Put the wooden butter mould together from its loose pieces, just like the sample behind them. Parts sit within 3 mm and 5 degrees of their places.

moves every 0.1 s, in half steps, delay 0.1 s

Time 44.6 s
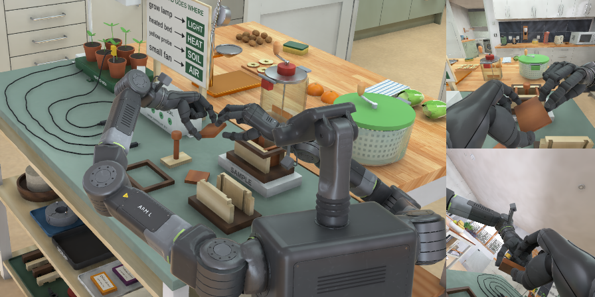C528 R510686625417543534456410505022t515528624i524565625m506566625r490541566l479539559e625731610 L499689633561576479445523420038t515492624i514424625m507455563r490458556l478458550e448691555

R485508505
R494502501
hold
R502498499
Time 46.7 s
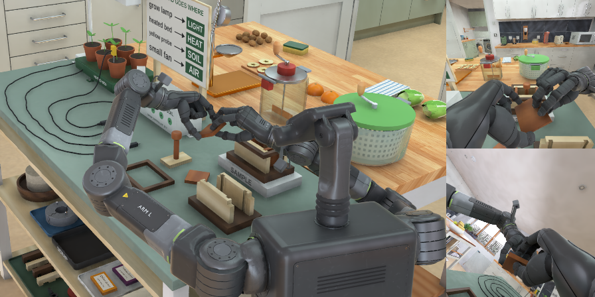C528 R506688626416542534457410504006t516539622i522560624m504559622r490541566l479539559e623733610 L499689633561576479445523420040t515494624i515422625m507455563r490457556l478458550e449690555

R506486493492498497500 L486474504503502501500t500502500i500498500
R507470488483498492500 L485478510509508505500t500505500i500493500m500500502r500501501l500501501
R509456482476498487500 L487490515516516510500t500509500i500486500m500501506r500500503l501503503
R513446476471496481500 L495512518526526517500t500510500i500485500m500502507r500501504l500501504
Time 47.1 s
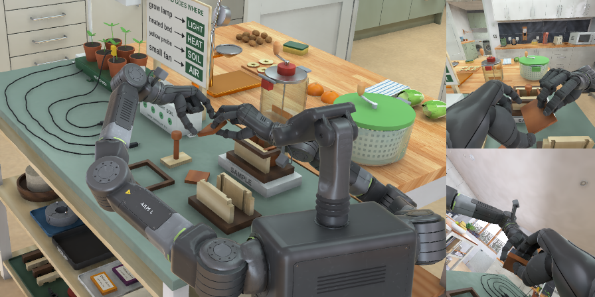C528 R507685625417546530454412509005t516539622i522560624m504559621r490541566l479539559e623729611 L496686635560577480443524422044t515496624i515419625m507455563r490457556l478458551e451688557

R517446470467498478500 L500530520534532521500t500505500m500501507r500501503l500501503
R521458461467502476500 L505542520538536524500t501500500m500500505r500503504l501501505
R523476449468506475500 L506546517539536526500t500498500m500499504r500502504l501501504
R525494441470510474500 L505548515539536526500r500502503l501500504
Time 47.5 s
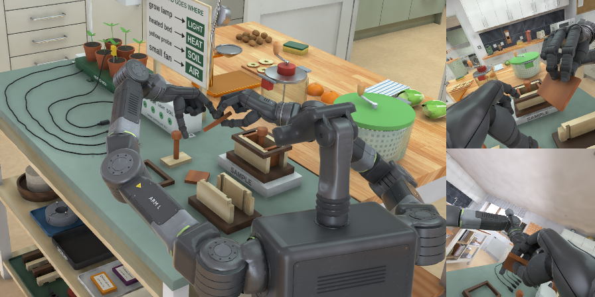C528 R511676618426565516441425530005t516539622i522560624m504559621r490541566l479539559e621711616 L495693640543590488422530445059t515504624i515404625m507457572r490460562l479461557e459687565

R529504435472514473500e489442505 L504550514539538526500r500500502
R529514435474518473500e488442503 L505550515538538524500r500500502
R526520439474520473500 L504550514538536524500
R522532448478522473500 L504550514539536526500r500499501e504510505
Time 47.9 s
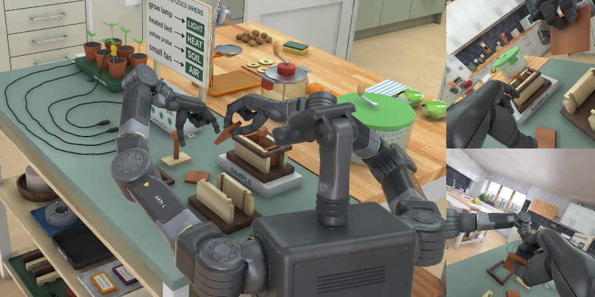C528 R516678606438578509433442547005t516539622i522560624m504559621r490541566l479539559e619702617 L495702644527596502408527472058t515503624i515404625m507456574r490460565l479461559e462689567

R516544455484526475500 L503552512541538525500
R513558463486530476500 L502552510538538524500
R511562468490530478500 L501554506537534522500
R509562478491524482500 L502554504531528519500
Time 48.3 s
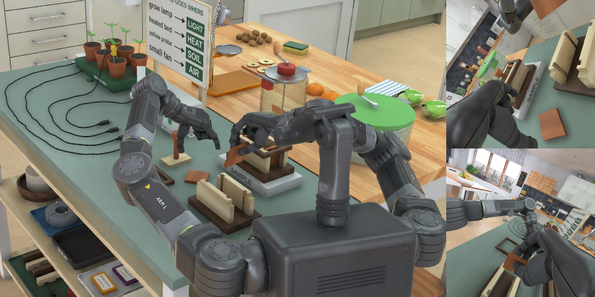C528 R520688597455589508435461566005t516539622i522560624m504559621r490541566l479539559e613695617 L495713647514596524401513503058t515503624i515404625m507456574r490460566l479461560e462692568

R506556484494518487500 L502554504522520514500
R502544490497510493500 L503546501512512507500
R502528495 L502532499
R504512498501500497500 L504514498
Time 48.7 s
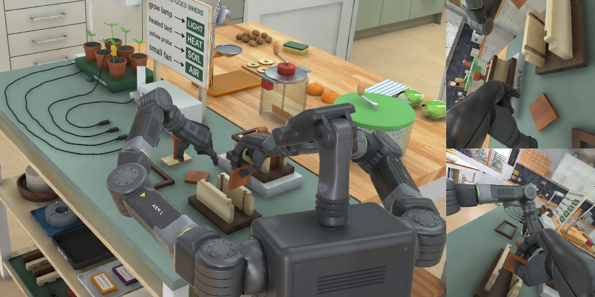C528 R521699594464593509442470576005t516539622i522560624m504559621r490541566l479539559e608695616 L495724649509592538402501520058t515503624i515404625m507456574r490460566l479461560e459699566

R504502498
hold
hold
L501498497
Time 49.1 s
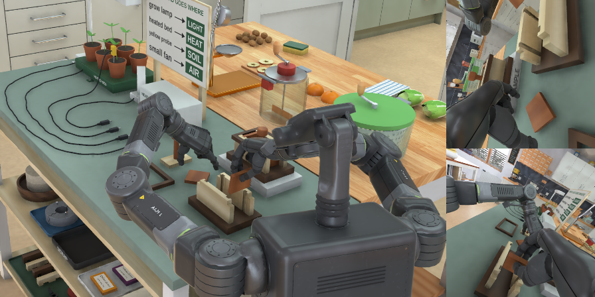C528 R522701594465593509441471576005t516539622i522560624m504559621r490541566l479539559e608696616 L495727649509592538402501520058t515503624i515404625m507456574r490460566l479461560e459700566

hold
hold
L501498497
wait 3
R504502498501496506500
R505508497503492512500
R505512497505492511500
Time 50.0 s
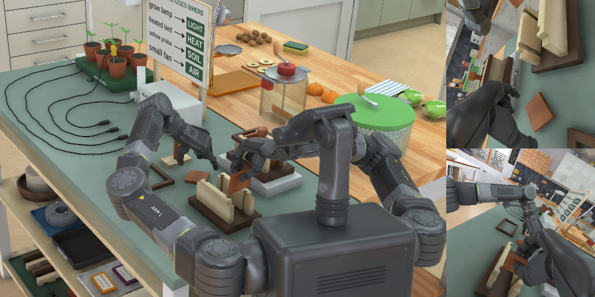C528 R521701594464593509441470575005t516539622i522560624m504559621r490541566l479539559e609697616 L494727649509592538402502520058t515503624i515404625m507456574r490460566l479461560e459700566

R505512496503494507500
R502510495501496506500
R500506496498496505500
R504502498493498503500
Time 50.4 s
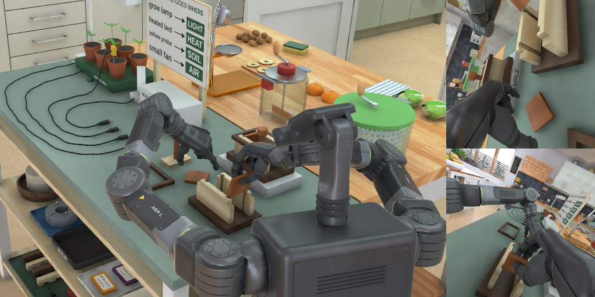C528 R522704593458590509440465572005t516539622i522560624m504559621r490541566l479539559e613702617 L495727649509592538402502520058t515503624i515404625m507456574r490460566l479461560e459700566

R505500502489498501500e515506499
R501498506484498494500
R497496508481498487500
R493496508479500483500
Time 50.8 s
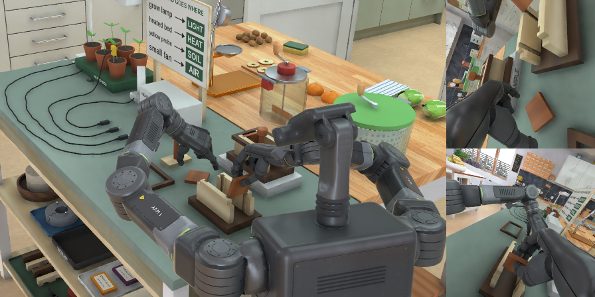C528 R522705594459591500438472574005t516539622i522560624m504559621r490541566l479539559e614703617 L495727649509592538402501520058t515503624i515404625m507456574r490460566l479461560e459700566

R492496511479500483500
R492498511482500486500
R494502510484500490500
R498504505490500494500 L501496497
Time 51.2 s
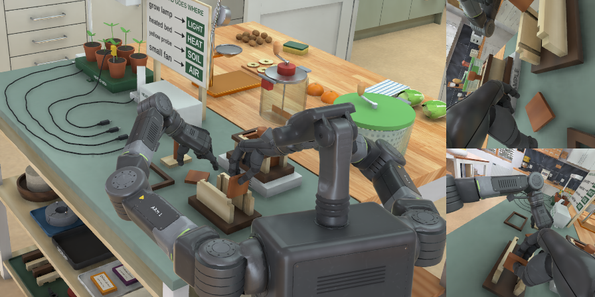C528 R520705595468594488436488576005t516539622i522560624m504559621r490541566l479539559e611701617 L494727649509592538402502520058t515503624i515404625m507456574r490460566l479461560e459700566

R499504503
R500502500
hold
hold
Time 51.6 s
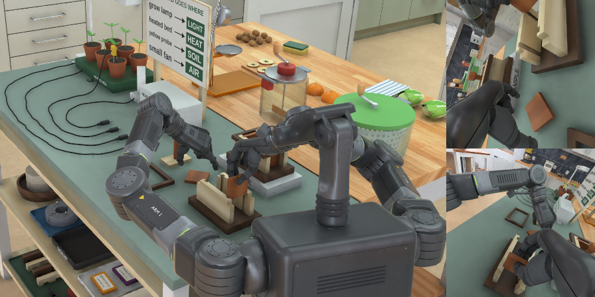C528 R520706596471594484436493576005t516539622i522560624m504559621r490541566l479539559e611702617 L494727649509592538402502520058t515503624i515404625m507456574r490460566l479461560e459700565

R504504498
R503510496
R501520497502498499500
R501528497
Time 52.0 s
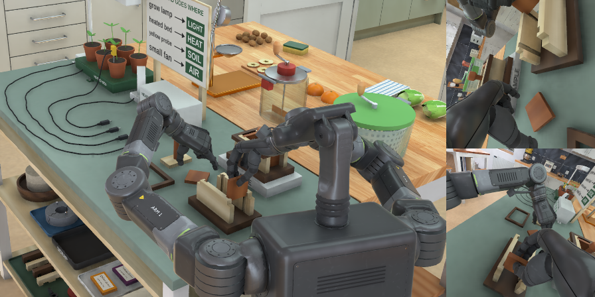C528 R520707596471594484436493576005t516539622i522560624m504559621r490541566l479539559e611702617 L494726649509592538402502520058t515503624i515404625m507456574r490460566l479461560e459700565

R502536499
R504538498
R503534496
R501530497
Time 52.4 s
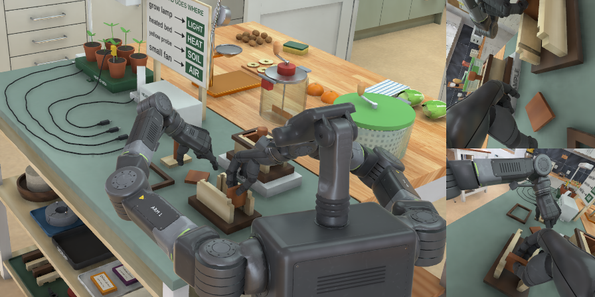C528 R520714596472595485435493576005t516539622i522560624m504559621r490541566l479539559e612707617 L494727649509592538402502520058t515503624i515404625m507456574r490460566l479461560e459700565

R502518499
R502510499
hold
hold
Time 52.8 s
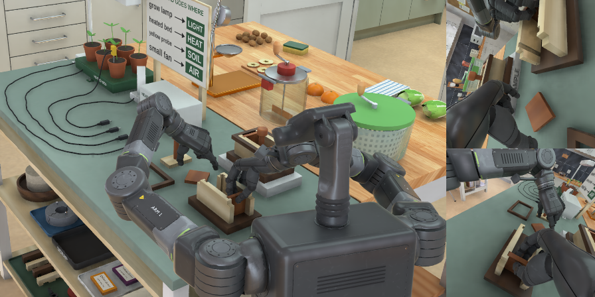C528 R520719596472595485435493576005t516539622i522560624m504559621r490541566l479539559e613710616 L494726649509592538402502520058t515503624i515404625m507456574r490460566l479461560e459700565

Rt501508497i500496498m500497498 L502508499501500502500t500497500i500503500
Rt500503499i500499499m500499499 L502520499t500495500i500505500
Rt500499500i500501500m500501500 L502528499t500495500i500505500e500510500
Rm500501500 L502530499t500495500i500505500e500510500
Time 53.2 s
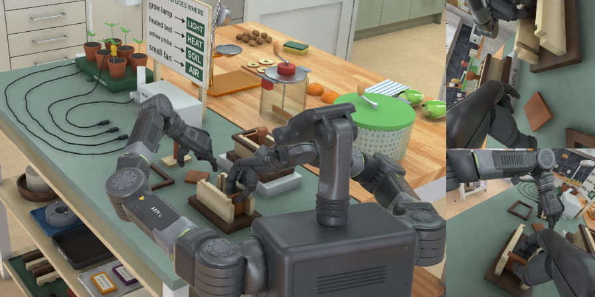C528 R520719596472595485435493576006t517539622i523561623m504560621r490541566l479539559e613710616 L495729649509592538402501520054t515500624i515407625m507456574r490460566l479461560e459701565

Rt500498500i500502500m500502500 L502522499t500495500i500505500
R501494497t500498500i500502500m500502500 L501516497t500495500i500505500
R501482497t500492501i500506501m500506502 Lt500495500i500505500
R502472499t499488501i500507501m501508502 Lt501495500i500505500
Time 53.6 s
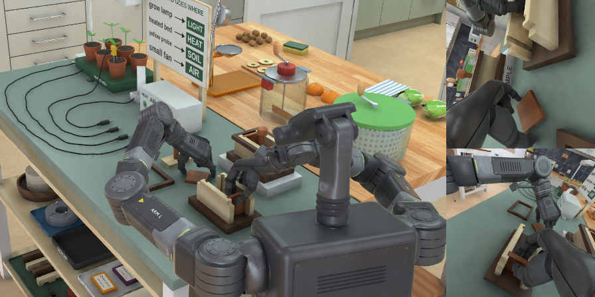C528 R520719596472595485435493576011t516537622i523563624m504562621r490541566l479539559e613710616 L494733649508592538402501520045t514495624i515413625m507456574r490460566l479461560e458703565

R502468499t499489501i501506501m502507502
R502468499t499493501m502504502 Lt501495500i500505500
R502472499 Li500505500
R501478497t500498500m501501501 L502502499t501495500i500505500
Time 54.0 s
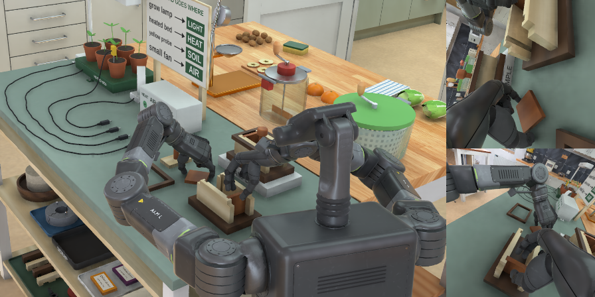C528 R520712596471595485435493576031t515524624i523570625m506570624r490541566l479539559e612706616 L494733649509592539402501520041t513492624i514417625m507456574r490460566l479461560e458703565

R501488497t500499500i500501500 Lt502495500i501505500
Li501505500
Lt502497500i501503500
Lt502493500i501508499m500500499r500500499l500500499
Lt502487500i502512499m500500497r500500497l500500497
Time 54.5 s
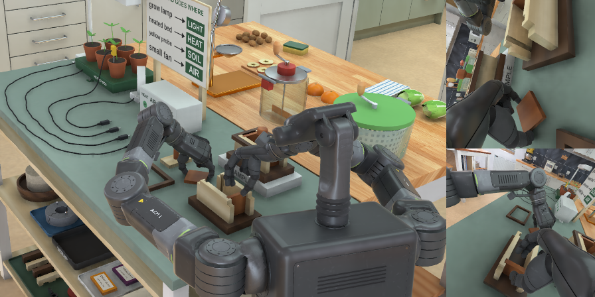C528 R520711596472595485435493576033t515523624i524571625m506571625r490541566l479539559e611705616 L494733649509592539402501520038t514491624i514419625m507456574r490460566l479461560e458703565

R503494501t500504500i500496500m500496500 L502498499t502486500i502513499
R502486504503498501500 L502488499t502484499i501513499m500500497r500500497l501500497
R502470508505498502500m500496500 L505474496495498498500m500500497r500500497
R503456512507496501500t500499500i500501500m500500501 L507454492488492494500m500500497l501499498
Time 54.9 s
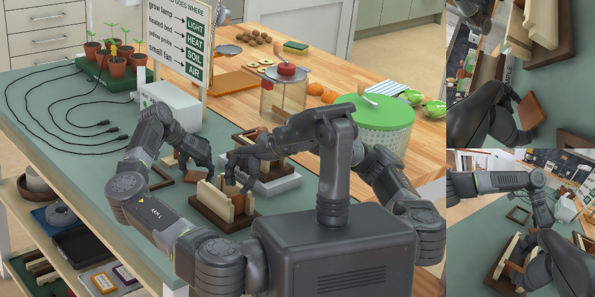C528 R520710597472595485435492575028t515525624i524568625m506568625r490541566l479539559e612704617 L494733649508592538402501520036t514489625i515420625m507456571r490460563l479461556e458703565

R504446514510494502500t500504500i500499500m500498500r500500499l500500499 L512444488478484491500t501486499i502514498m500500497r500500497l500500498
R504442518512494501500t500500501r500499500l501500500 L516440483469478486500
R504440522512494501500t500501500i500499500 L519442480461472483500m500500497r500499497l500500498
R503440525512494501500t500506499i500497500m500496499r500500499l500500499 L518444478457470480500
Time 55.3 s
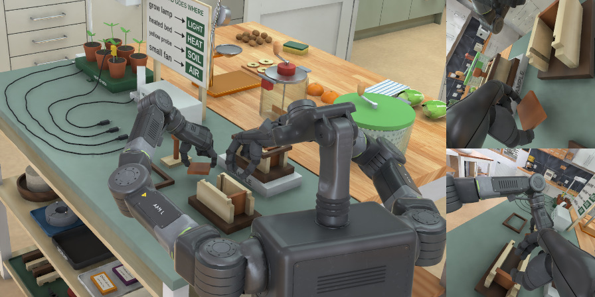C528 R520700600471595490432487573024t515528624i524567625m506566625r490540566l479539559e612699617 L496724647511596526401509510036t515489625i515420625m507456567r490460559l479461554e461698567

R503440525511494504500t500501500i500501500m500500501r499500500l500500501e508468498 L521446475455470479500m500500497l500499498
R503442525511494504500t500505499i500499500m500498500r500500499l500500499 L522448472456470481500m500499498r499499499e505480502
R506442526512494503500t500498500m500502500r500500501l500500501 L524450471456470481500e497482495
R504442527512494503500 L523452469457470480500
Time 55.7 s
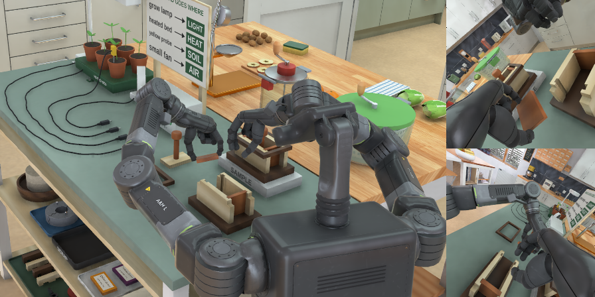C528 R521688606470595496430481568020t515530624i524566625m506564625r490540566l479539559e613692616 L501713641522597499404522484036t515489625i516421625m507456564r490459557l479460552e463693568

R504442527512494501500t500497501 L521452470457470480500m500500499r500499499l500499499
R504442527512494501500 L522452467455468479500
R504448527512494503500 L522454467457468479500
R503458530511494504500 L522456467457470480500
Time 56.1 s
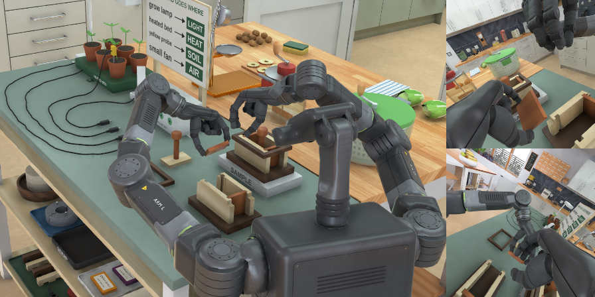C528 R521675613469595504426474562022t515528624i524565625m506565625r490540566l479539560e613685615 L506702633541588474416525452037t515489625i516421625m507455562r490458556l478459551e458693564

R498476528508496503500 L524460467457472480500
R494498520507496501500 L525466464457472480500
R493516512 L522474467465474483500e467508467
R492522506 L517480474474482488500e476502474
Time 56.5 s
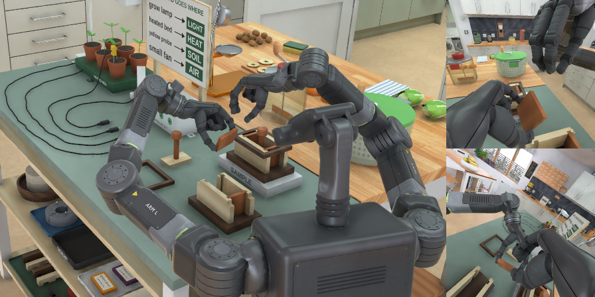C528 R521671618468594507425470559022t515528625i524565625m506565625r490540566l479539560e613684615 L511695627556573462429519433037t515489625i516421625m507455562r490457556l478459551e453694560

R496516500 L512486483484490494500
hold
R502500499 L504498498499498498500
hold
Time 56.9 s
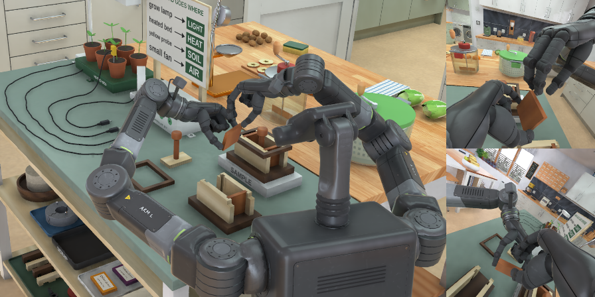C528 R519675619468594508425469558022t515528625i524565625m506565625r490540566l479539560e613687616 L513692624563565458436514424037t515489625i516421625m507455562r490457556l478459551e450694557

L501498497500500500500
hold
hold
hold
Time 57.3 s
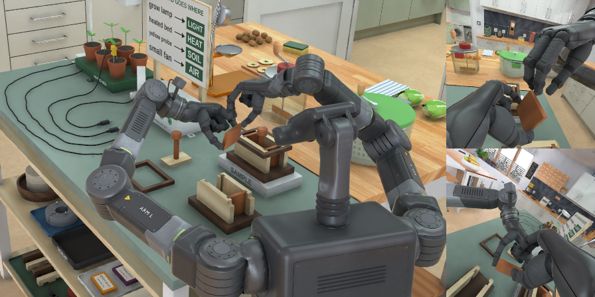C528 R519675619468594508425469558022t515528625i524565625m506565625r490540566l479539560e613687616 L513692624564565458436514424037t515489625i516421625m507455562r490457556l478459551e450694557

hold
R499508498
R494520496
R490532498
R488538499
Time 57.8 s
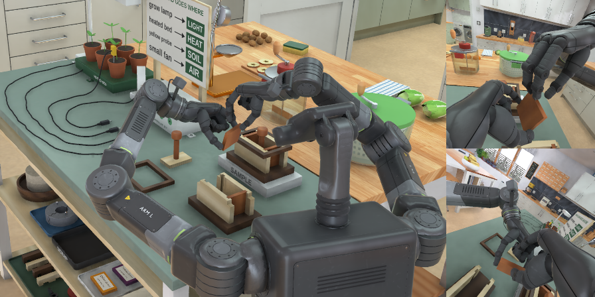C528 R518679619467594508425469558022t515528625i524565625m506565625r490540566l479539560e613689616 L513692624564565458436514424037t515489625i516421625m507455562r490457556l478459551e450694557

R491532500
R493520499
hold
hold
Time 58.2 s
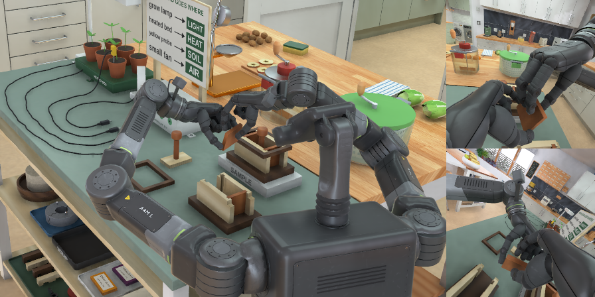C528 R516684619468594508425469558022t515528625i524565625m506565625r490540566l479539560e612692616 L513692624564565458436514424037t515489625i516421625m507455562r490457556l478459551e450694557

hold
Rt500505500i498498500m499497500
Rt501513497i498494499m499494498
Rt501513497m499494498
Rt502513496i500494498m499494497
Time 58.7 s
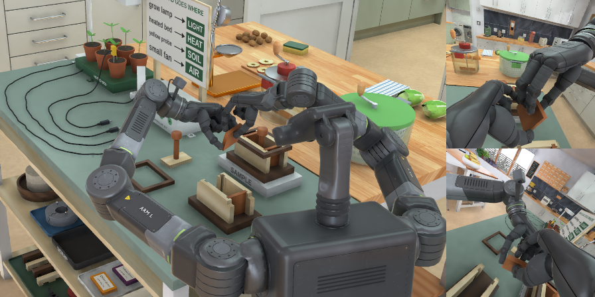C528 R516684619468594508425469558010t516536623i522561624m505561624r490540566l479539560e612692616 L513692624564565458436514424037t515489625i516421625m507455562r490457556l478459551e450694557

Rt502512495i500494498m499495497
Rt502512495m499495497
Rm499495497
hold
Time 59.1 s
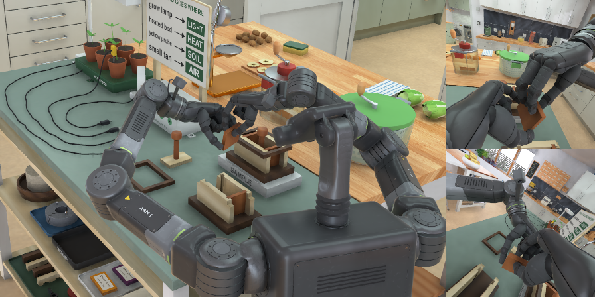C528 R516684619468594508425469558006t516540622i522560624m504560623r490540566l479539560e612692616 L513692624564565458436514424036t515489625i516421625m507455562r490457556l478459551e450694557

hold
Lt500493500i500507500
L504498498501500502500t500501500i500501500
L502496499i500499500
L496494502500500500500t500501500i500499500
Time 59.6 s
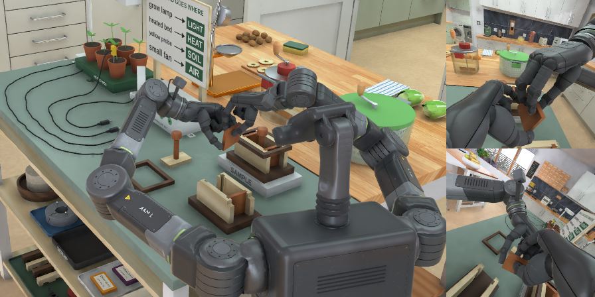C528 R516684619468594508425469558005t516540622i522560624m503560622r490540566l479539560e612692616 L513692624563565458436514424039t514491625i516419626m507455562r490457556l478459551e450694557

R501498497 L486490509t500502500i500498500
R497500495501502502500 L475484516503500501500t500503500i500497500
R494502492499504503500 L457484522508502507500t500507500i500491500m500501504r500500503l500501503
R492506488498508501500 L441492526511502515500t501512500i500486500m500501506r500501504
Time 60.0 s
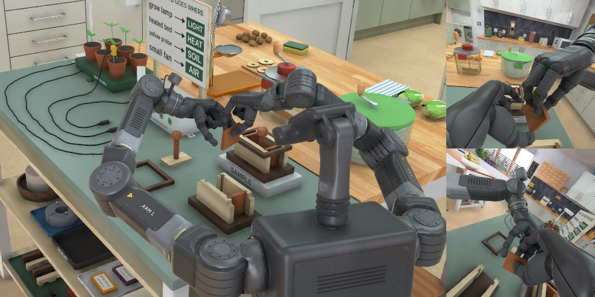C528 R515684619467594508425468559005t517540622i522561624m503559622r490540566l479539560e612692616 L509690627563566459436514425043t514493625i515416626m507455563r490457556l478459551e451693558

R490510487496510502500 L431508526518504525500t501515499i500484499m500500507r500503504l501502506
R489512485497510504500 L423522525524506531500t501513498i500486498m500500506r500502505l501501504
R489514485496510502500 L423536523527508534500m500500505r500501505l500500502
R490514487496510502500 L424542523527508534500t500504499i500496499m499500504r500499503l500500502
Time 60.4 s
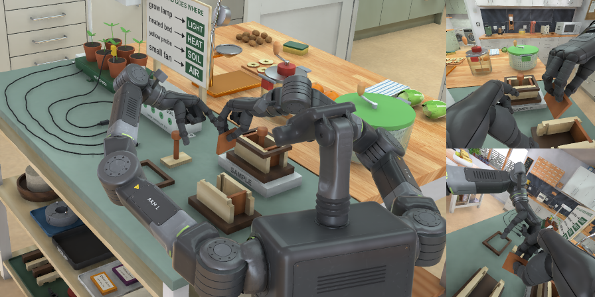C528 R513687616466594509430469564005t517540622i522561624m503559622r490540566l479539560e610693616 L494693633549581467431513429069t515510623i515396624m507456571r490460562l479461557e455688561

R490516487496510502500 L424546523528508535500r500500502
R490516487497510504500 L424546523528506535500m500500501r500500502l501501502e501490497
R490518487497510504500e488502499 L425548520528506535500l501500501e492496493
R490518487496510502500 L425552520528506535500l500500501e488504488
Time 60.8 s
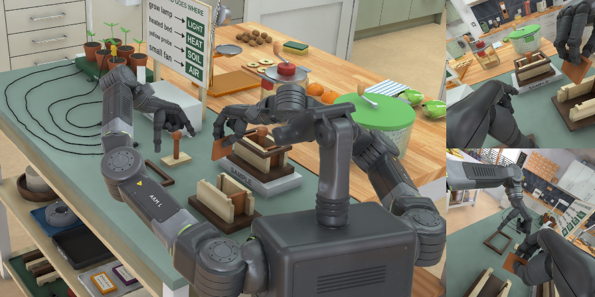C528 R510690614465593509435469570005t517540622i522561624m503559622r490540566l479539560e607694616 L477704638527595482425509434073t515513623i515394624m506456574r490460566l479461559e457685562

R493518490498510501500 L432556519528508535500l500500501
R496522491498510501500 L440562518527506534500
R497530493496508502500 L451564514522506527500
R497532495496506502500 L465562510517504521500
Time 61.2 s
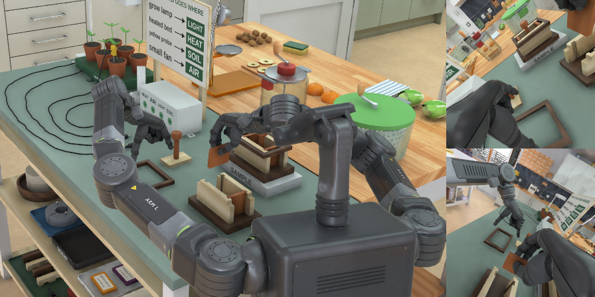C528 R508695612465593509441470575005t517540622i522561624m503559622r490540566l479539560e605695616 L462717643503600500421502439073t515513623i515394624m506456574r490460566l479461560e453688559

R501528497 L484546503510502511500
R501522497 L496530500504500505500
R504510498 L502514499
R504502498
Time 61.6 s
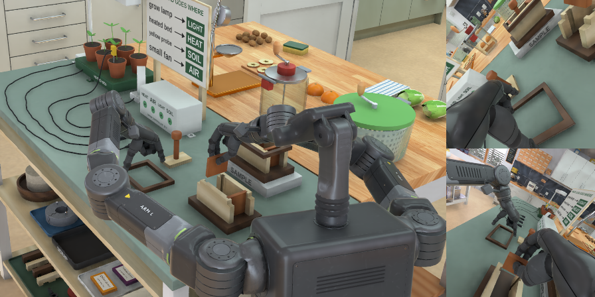C528 R507701612465593509442471577005t517540622i522561624m503559622r490540566l479539560e604699616 L457726645496600506420500440073t515513623i515394624m506456574r490460566l479461560e449693556

hold
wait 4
L505496497
hold
hold
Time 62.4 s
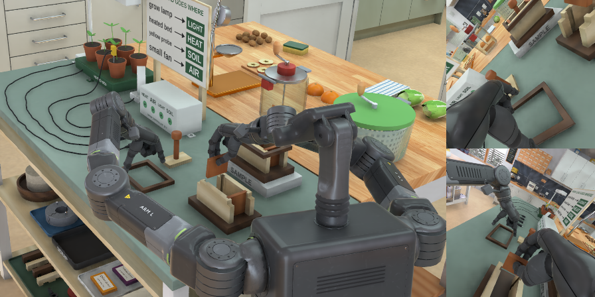C528 R507701612465593509442471576005t517540622i522561624m503559622r490540566l479539560e604699616 L458726645496600506420500440073t515513623i515394624m506456574r490460566l479461560e449694556

hold
Li500499500m500500501
Lt500506498i501492497m499496513r500501505l500500501
Lt499514492i503488493m498475533r498491529l501500515
Lt500520487i505481487m498436536r495455547l497479540
Lt502517486i504483487m499423518r494419533l492437538
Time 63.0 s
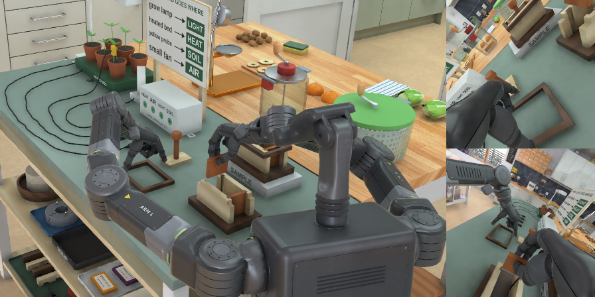C528 R507701612465593509442471576005t517540622i522561624m503559622r490540566l479539560e604699616 L458726645496600506420500440086t515520620i517388621m505450592r490460577l479462564e449694556

Li503488490m500446500r499423506l490418506
Lt500504495m500477494l493439482
Lt498501499m500490496r503484492l499475481
Lr501495497l500493492
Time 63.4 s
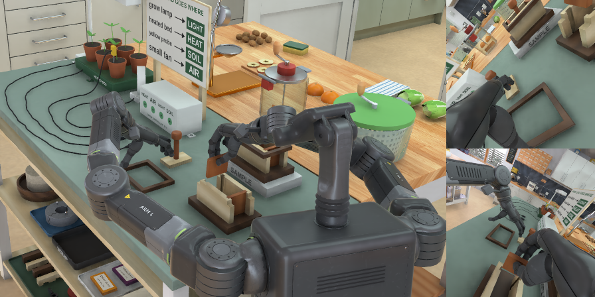C528 R507701612465593509442471576005t517540622i522561624m503559622r490540566l479539560e604699616 L458726645496600506420500440096t517536606i521371608m504375611r486375608l469382591e449694556

R504500498504498503500 Lt499495505i500506505m500504504r501505505l503508508
R505502496508494507500 Lt500489509i500512510m500512510r500512510l502511511
R506506495511492508500 Lt500488509i500512510m500512510r500512509l502510509
R507510497511490510500 Lt500490506i500511508m500510507r500506504
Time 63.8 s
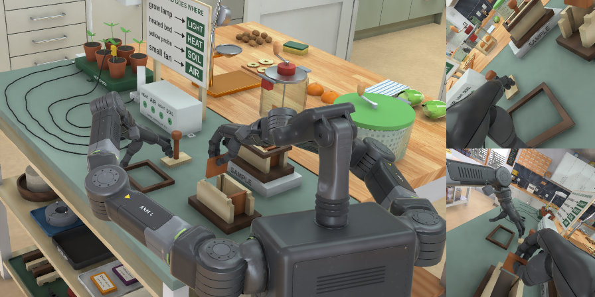C528 R507702612463592510442468575005t517540622i522561624m503559622r490540566l479539560e606700616 L458726645496600506420500440096t515531611i521376612m504376614r488376611l471385594e449694556

R506512495509492509500 Lt500494503r500505503
R504510494 Lt500496502
R503506496497496504500 Lt500500501i500502501r500503502
R504502498492496506500 Lt500503498i500503501m500502501
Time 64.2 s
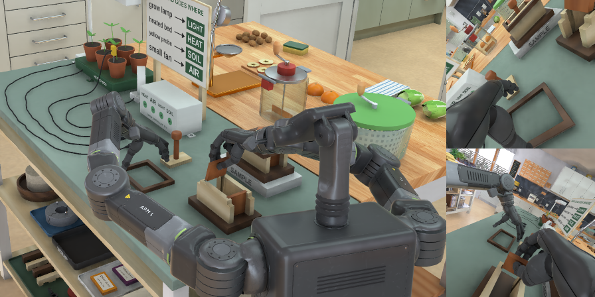C528 R508704611457589514440461570005t517540622i522561624m503559622r490540566l479539560e609705616 L458726645496600506420500440096t515521618i521387620m504386621r487385617l472389597e449694556

R504500505487498502500 Lt500503499i500500499m500501501
R501496506483500492500 Lt500499500i500500499m499500500
R495494509480500485500 Lt500494502i500502501m500501500
R494494510479500483500 Lt500497501i500497499m500500499
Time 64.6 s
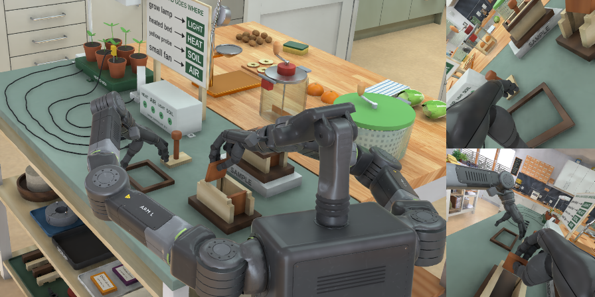C528 R508705612457590506439467572005t517540622i522561624m503559622r490540566l479539560e610706616 L458726645496600506420500440096t515522618i521388620m504387622r488386617l472389597e449694556

R494498512479500483500 Lt500497501i500499500m500501500
R494500512480500485500 Lt500501500m500499500
R497500508486500489500
R500504504
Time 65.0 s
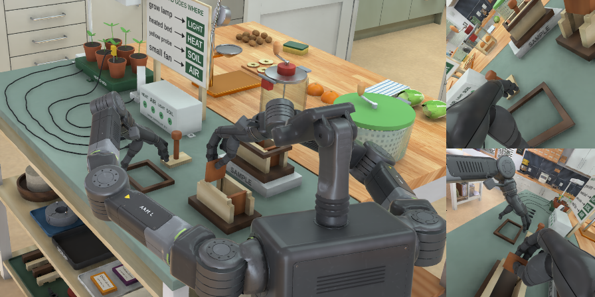C528 R506705614469595490436487575005t517540622i522561624m503559622r490540566l479539560e604702616 L458726645496600506420500440096t515518619i521388620m504387621r488386617l472389597e449694556

R500504500
hold
R502498499
hold
